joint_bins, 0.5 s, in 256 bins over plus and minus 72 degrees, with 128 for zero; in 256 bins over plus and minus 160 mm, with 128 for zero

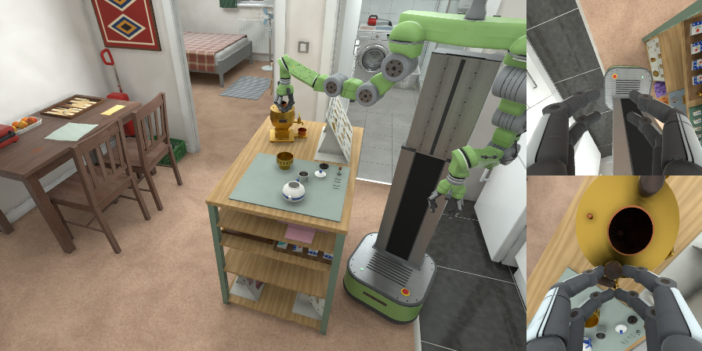R joints 92 35 42 28 131 133 -112, 64 -779 1081, 0 0 -100, -87 49 0, 20, tips 18 -19 146, 18 17 146, -18 7 143, -18 -7 142. L joints -20 -32 3 138 126 140 -124, 238 133 936, 0 0 -100, 0 -100 0, 40, tips 18 28 146, 18 -28 146, -18 -28 146, -18 28 146. Torso joints 841. Base. Camera 1414 152 1794, -63 -51 -58, -62 78 -2

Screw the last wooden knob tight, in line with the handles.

127 140 104 141 126 132 223 10 128 129 128 128 126 128 128 128 128 128 129 128 128 128 128 128 128 128 128 81 128 128 128 128 128 128 128 128 128 128 128 128 128 128 128 128
